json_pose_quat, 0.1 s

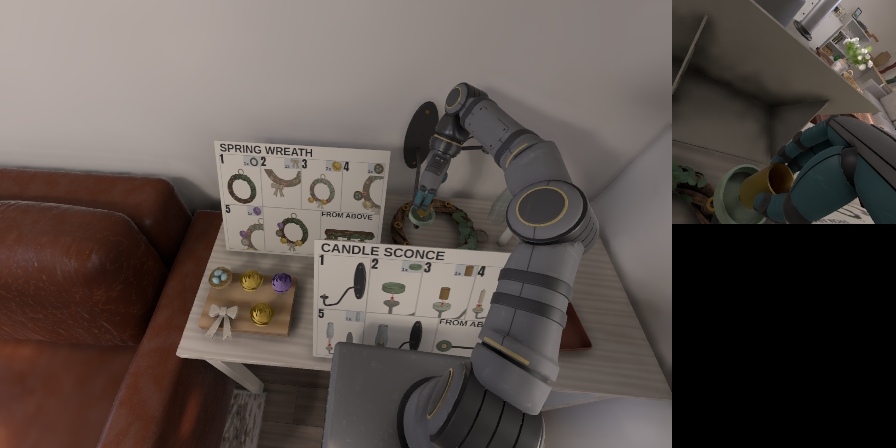R 493 18 211, 0 -1 -100, -87 49 0, 24, tips 14 19 104, 18 55 105, 4 55 105. Base. Camera 12 167 776, 57 7 -82, 12 -99 0
{"arm": {"position": [0.493, 0.018, 0.211], "rotation": [0.005, 0.506, -0.862, 0.004], "gripper": 0.024, "thumb": [0.014, 0.019, 0.104], "index": [0.018, 0.055, 0.105], "middle": [0.004, 0.055, 0.105]}, "base": [0.000, 0.000, 0.000]}

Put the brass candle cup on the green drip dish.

{"arm": {"position": [0.493, 0.018, 0.206], "rotation": [0.010, 0.509, -0.861, 0.004], "gripper": 0.008, "thumb": [0.016, 0.035, 0.100], "index": [0.017, 0.045, 0.102], "middle": [0.004, 0.051, 0.103]}}
